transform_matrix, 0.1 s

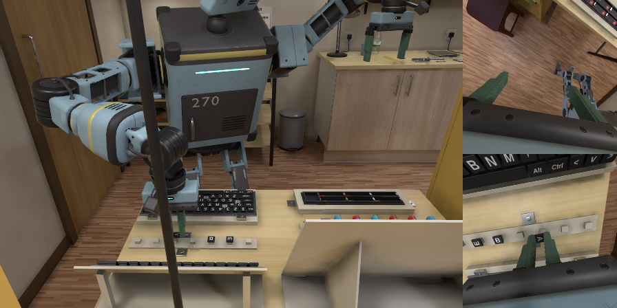R 551 -217 884, 0 0 -100, -24 -97 0, 16. L 303 466 1182, 0 0 -100, 0 -100 0, 110. Base. Camera 1113 -234 1357, -86 23 -46, 27 96 -2
right matrix: 0.972 -0.236 0.004 0.551 -0.236 -0.972 0.001 -0.217 0.003 -0.002 -1.000 0.884; gripper: 0.016
left matrix: 1.000 0.000 0.000 0.303 0.000 -1.000 0.000 0.466 0.000 0.000 -1.000 1.182; gripper: 0.110
base: 0.000 0.000 0.000

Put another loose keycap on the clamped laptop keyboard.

right matrix: 1.000 0.028 0.003 0.536 0.028 -1.000 0.003 -0.187 0.003 -0.002 -1.000 0.896; gripper: 0.013
left matrix: 1.000 0.000 0.000 0.303 0.000 -1.000 -0.001 0.466 0.000 0.001 -1.000 1.182
